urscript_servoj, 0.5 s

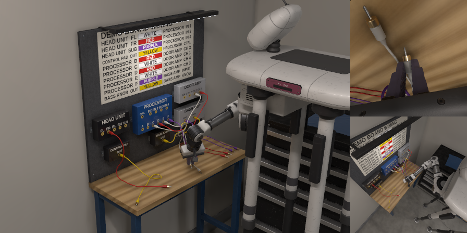R joints 63 88 -119 135 43 -82 -72, 626 -42 31, 36 -25 -90, 46 89 -6, 11. Torso joints 668. Camera -781 1483 1117, 65 -66 -38, -71 -71 0
servoj([1.0996, 1.5308, -2.0719, 2.3479, 0.7463, -1.4325, -1.2581])
rq_move(229)
set_torso([0.668])

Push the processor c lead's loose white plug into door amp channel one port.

servoj([1.1077, 1.5689, -1.9011, 2.4480, 0.9568, -1.5819, -1.1512])
rq_move(254)
